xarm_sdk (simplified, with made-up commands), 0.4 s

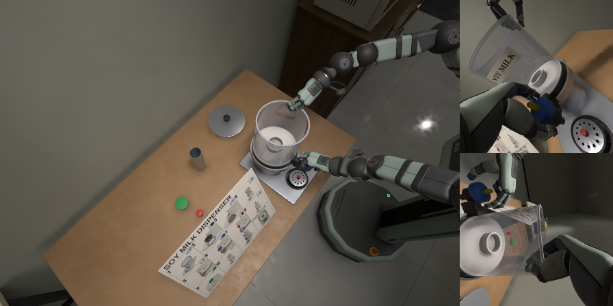R 667 64 323, 52 21 -83, 5 96 28, 0, tips 13 31 104, 18 40 104, 4 42 103, -11 48 101. L 530 180 200, 20 -2 -98, -98 6 -21, 58, tips 13 -3 104, 20 -75 106, 5 -74 105, -8 -34 55. Base. Camera 621 590 1030, 21 -35 -91, -89 -46 -3
right.set_servo_cartesian([666.5, 64.4, 323.3, 161.6, 29.3, 167.9])
right.set_gripper_position(0)
right.move_thumb(12.8, 30.8, 103.7)
right.move_index(17.5, 39.7, 104.3)
right.move_middle(3.7, 42.1, 102.6)
right.move_ring(-10.9, 47.8, 101.1)
left.set_servo_cartesian([529.7, 180.5, 200.5, -168.1, -0.3, -93.3])
left.set_gripper_position(616)
left.move_thumb(12.9, -3.5, 104.5)
left.move_index(20.2, -74.6, 105.6)
left.move_middle(5.0, -74.5, 105.4)
left.move_ring(-8.1, -33.7, 55.1)
base.move(0.0, 0.0, 0.0)

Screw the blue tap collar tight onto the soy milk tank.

right.set_servo_cartesian([667.1, 63.3, 323.5, 161.2, 29.3, 167.5])
right.move_thumb(20.7, 66.7, 81.7)
right.move_index(15.7, 24.6, 96.2)
right.move_middle(4.8, 27.0, 90.9)
right.move_ring(-10.3, 42.6, 98.9)
left.set_servo_cartesian([532.8, 179.3, 202.1, -167.8, -0.5, -62.5])
left.set_gripper_position(615)
left.move_thumb(12.8, -3.9, 104.5)
left.move_index(20.2, -74.8, 105.6)
left.move_middle(4.9, -74.1, 105.4)
left.move_ring(-8.1, -33.9, 55.4)
